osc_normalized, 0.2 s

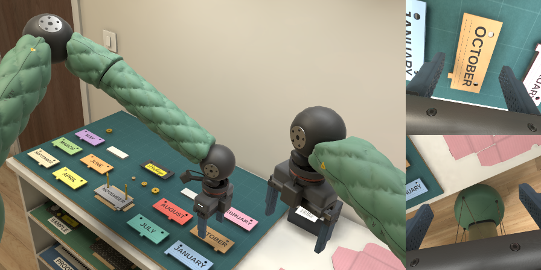R 651 -86 1090, 0 0 -100, 0 -100 0, 110. L 691 177 864, 0 0 -100, 98 20 0, 70. Camera 144 -369 1606, 58 64 -51, 77 -64 6

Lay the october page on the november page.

[0.000, 0.000, 0.000, 0.000, 0.000, 0.000, -1.00, 0.001, -0.004, -0.080, 0.000, 0.000, 0.000, -0.27]
